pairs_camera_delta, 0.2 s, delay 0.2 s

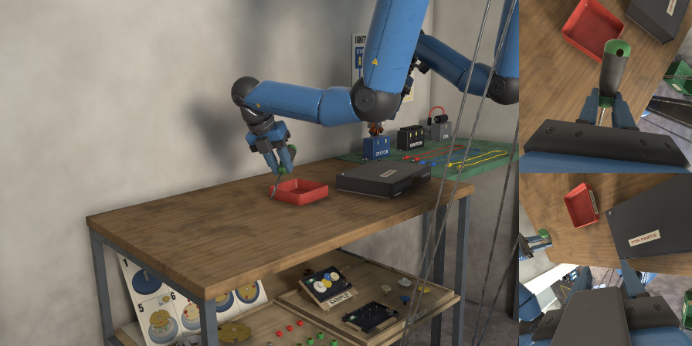R 356 -176 1433, -36 93 -4, 70 30 64, 54. L 59 -14 1283, 39 78 49, 87 -14 -48, 26. Base. Camera 427, -4 -97 -24

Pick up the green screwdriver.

R: position x=-63 y=-10 z=-17 rotation rx=-8.0 ry=-2.6 rz=+5.5 | L: position x=+80 y=-35 z=+51 rotation rx=+13.0 ry=+12.5 rz=+0.2 grip=-26 | base forward=+0 left=+0 turn_left=+0.0
